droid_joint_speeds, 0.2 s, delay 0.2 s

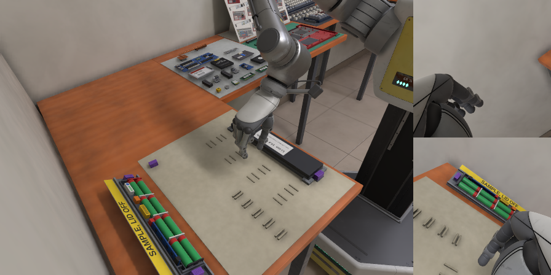R joints 120 63 -119 117 -114 51 -87, 587 -186 73, 5 0 -100, 100 -7 5, 20, tips 14 25 135, 17 76 136, 7 47 80, -11 43 71. L joints 78 72 -36 114 79 -98 56, 624 299 307, 0 0 -100, -100 0 0, 104, tips 9 10 133, 25 -112 135, 6 -113 135, -11 -113 131. Torso joints 602. Base. Camera 930 140 530, -41 -64 -65, -79 61 -10

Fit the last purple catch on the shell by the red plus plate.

[-0.19, 0.11, -0.06, -0.63, 0.38, -0.27, -0.75, 0.81, 0.000, 0.000, 0.000, 0.000, 0.000, 0.000, 0.000, 0.000, 0.000, 0.000, 0.000, 0.000, 0.00, 0.00, 0.00, 0.00, 0.00, 0.00, 0.00, 0.00, 0.000, 0.000, 0.000, 0.000, 0.000, 0.000, 0.000, 0.000, 0.000, 0.000, 0.000, 0.000, 0.000, 0.000, 0.000, 0.00]
